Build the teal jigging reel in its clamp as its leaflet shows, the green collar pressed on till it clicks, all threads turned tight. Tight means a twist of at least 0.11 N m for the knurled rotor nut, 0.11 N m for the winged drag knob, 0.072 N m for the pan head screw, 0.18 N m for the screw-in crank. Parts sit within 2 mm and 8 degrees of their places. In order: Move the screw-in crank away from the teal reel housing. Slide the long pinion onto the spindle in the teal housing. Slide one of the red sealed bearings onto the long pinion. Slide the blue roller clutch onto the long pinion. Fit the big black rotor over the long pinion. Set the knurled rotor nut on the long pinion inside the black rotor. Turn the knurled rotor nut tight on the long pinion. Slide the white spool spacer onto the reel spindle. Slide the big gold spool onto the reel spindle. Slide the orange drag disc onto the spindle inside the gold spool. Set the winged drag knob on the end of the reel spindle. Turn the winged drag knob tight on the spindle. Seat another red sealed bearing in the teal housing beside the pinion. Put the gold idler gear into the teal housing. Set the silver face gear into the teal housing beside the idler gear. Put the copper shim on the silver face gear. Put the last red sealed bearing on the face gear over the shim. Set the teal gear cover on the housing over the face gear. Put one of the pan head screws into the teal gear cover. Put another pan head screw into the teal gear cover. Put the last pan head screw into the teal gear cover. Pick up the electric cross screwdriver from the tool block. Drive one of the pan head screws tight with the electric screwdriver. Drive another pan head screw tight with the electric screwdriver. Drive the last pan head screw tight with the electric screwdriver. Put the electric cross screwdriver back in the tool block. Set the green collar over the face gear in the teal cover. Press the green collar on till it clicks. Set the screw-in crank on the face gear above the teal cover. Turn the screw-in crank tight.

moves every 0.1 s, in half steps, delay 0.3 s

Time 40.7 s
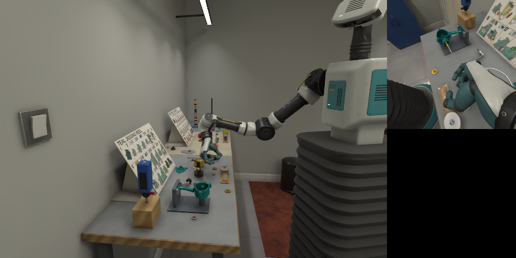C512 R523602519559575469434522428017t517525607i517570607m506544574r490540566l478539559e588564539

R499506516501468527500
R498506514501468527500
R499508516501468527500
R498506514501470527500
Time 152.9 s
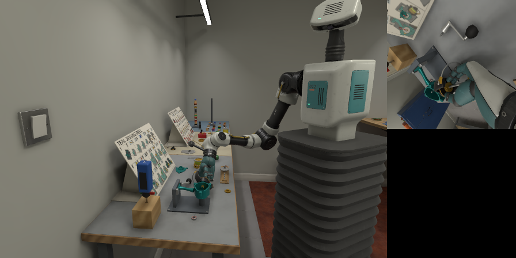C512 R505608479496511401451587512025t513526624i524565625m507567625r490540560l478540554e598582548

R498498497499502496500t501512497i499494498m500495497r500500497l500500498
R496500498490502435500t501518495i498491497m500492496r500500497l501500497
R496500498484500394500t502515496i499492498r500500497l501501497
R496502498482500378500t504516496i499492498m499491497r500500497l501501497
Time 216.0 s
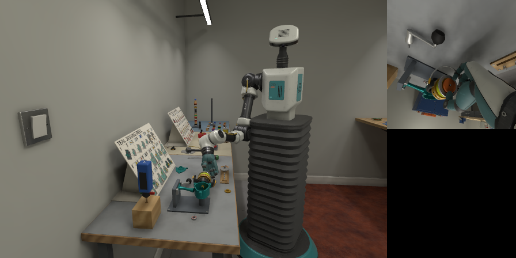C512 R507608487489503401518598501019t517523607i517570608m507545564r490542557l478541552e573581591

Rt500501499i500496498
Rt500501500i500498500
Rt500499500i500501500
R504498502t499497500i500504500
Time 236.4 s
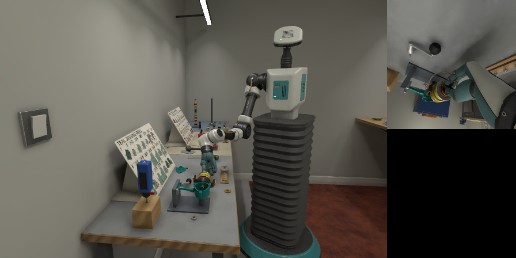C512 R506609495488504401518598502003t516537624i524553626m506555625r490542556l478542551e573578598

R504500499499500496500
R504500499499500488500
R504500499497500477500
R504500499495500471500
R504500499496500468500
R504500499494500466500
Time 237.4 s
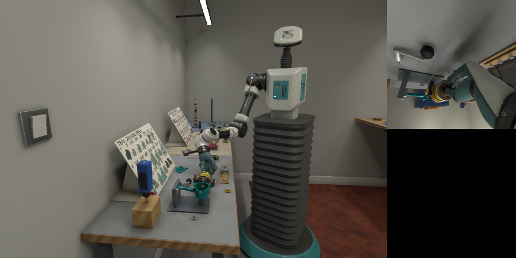C512 R507609495489503401546589498003t515537624i524553626m506555625r490542556l478542551e566575598

Rt503511497
hold
hold
Rt501506498i499497499m500497499
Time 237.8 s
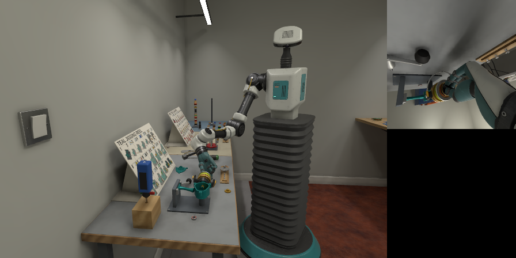C512 R507609495489503401554584497003t516537624i524553626m506555625r490542556l478542551e563574598

Rt499500500i500499500m500499500
Rt500498500i500502500m500502500
Rt500496500i500504500m500504500
Rt500493500i501512501m500508500r500499502l500499501
Rt500492500i500509500r500497503l500499503
Rt499491500i499505499r500499506l500499503
Ri499500499r500499504l501499506
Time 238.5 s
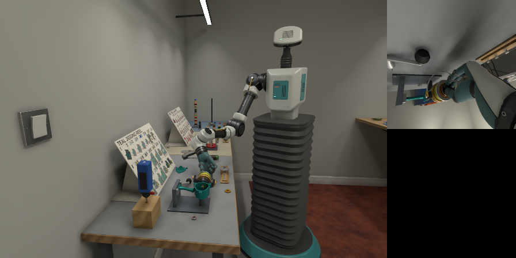C512 R507609495490503401554584497010t516534624i525559626m507560626r490542557l478541551e563574598

R507492515t500500501r500500503
R509482538t500504500r500500502l501499504
R509460548t500504500r500500502
R508426540r500500502
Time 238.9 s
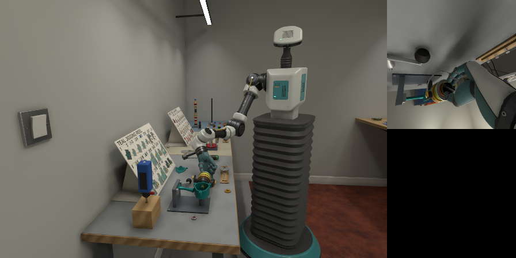C512 R507608495490503401554584497023t515526624i524563625m507564626r490540562l479540557e563574599

R506414524r500500502
R505430514m500499500r500500502
R503460508
hold
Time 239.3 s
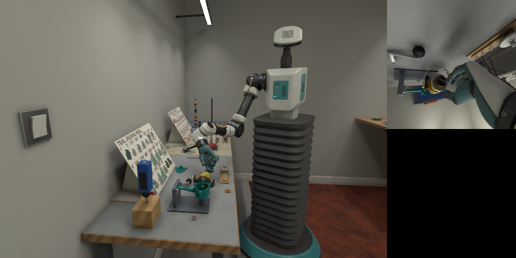C512 R508597503490503401554584497019t515530624i524563625m507564626r490540565l479539559e564577607

hold
hold
Ri500501500
Rt515505500i501513502m500506502r500500501
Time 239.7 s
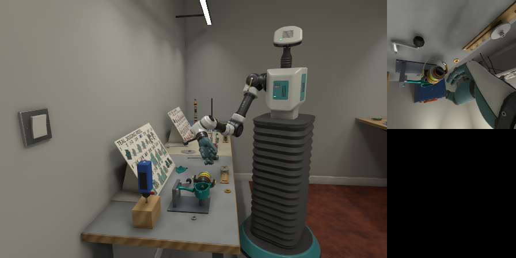C512 R508592503490503401554584497018t515530624i524563625m507563626r490540566l479539559e563577608

Rt538522492i503537499m500521505r499500517l500498505
Rt548540477i503560486m499562496r496527548l496507529
Rt533553462i501561472m498574481r491579545l487540544
Rt502554457m498560471r494597513l478575523
Rt492534471i499517485r497573482l483570498
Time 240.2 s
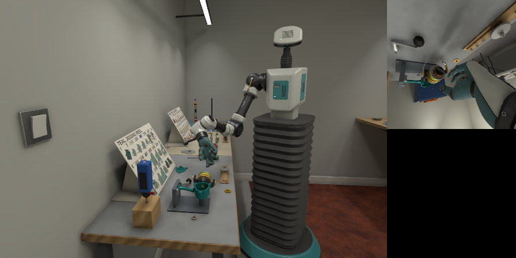C512 R508592503490503401554584497032t554550617i527603624m507592631r489542591l481539570e563577608

Ri500503497m499506495r501521489l495537486
R504498502t494502501i501496504m499491508r500502498l500513490
Rt495493510i502490510m500444523r501472515l502497502
Rt490486516i502478516m501402497r505423506l508459514
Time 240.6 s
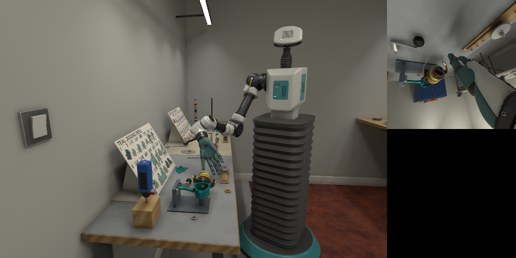C512 R508592503490503401554584497029t560602574i526641599m505651604r483639604l458615593e563577608

Rt482481515i501476516m501409454r507406466l517424493
Rt481485509m499451443r505437441l516432461
Rt485491505i500492504r502480454l518469455
Rt494496501i500495502
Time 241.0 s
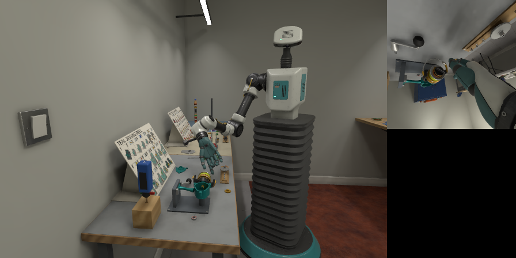C512 R508592503490503401554584497000t547589591i529620617m505550603r488556608l461567603e563577608

Rt499497501i500497501m500500494r500500496
R502498503500502503500t500498500m500501495r500500498
R499496498500502513500t500498500r500500498l500500498
R495492494498502524500r500500498
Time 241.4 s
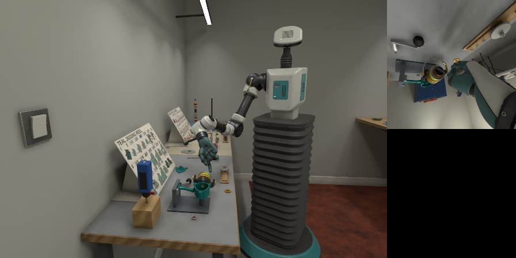C512 R508592503490503401554584497000t533580594i529610621m505539567r490536562l479536558e563577608

R495484491499504531500t499500500l500500498
R495478494502508532500r500501499l500500498
R499482496500506520500r500501499
Rl500501499
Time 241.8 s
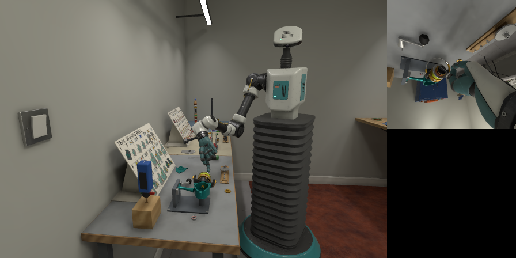C512 R507590502488501401542590496000t533578595i528610621m505540564r490536560l478536556e565578606

hold
hold
hold
hold
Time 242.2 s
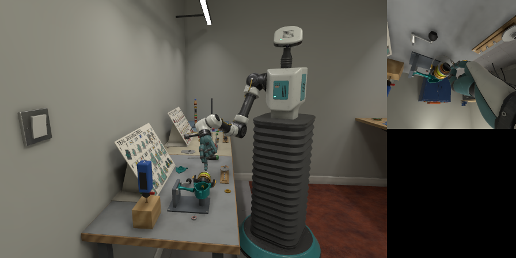C512 R506588501486500401534594495000t532578595i528610621m505540564r490537559l478537555e568578605

R504500502
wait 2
R491504485
R481506469
R483504465
R493502475501500502500
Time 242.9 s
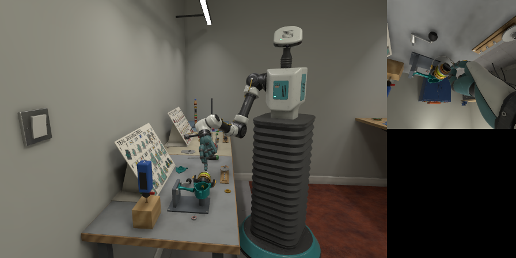C512 R505588501485500401534594495000t532578595i528610621m505540564r490537559l478537555e567578604

hold
R505498496
hold
hold
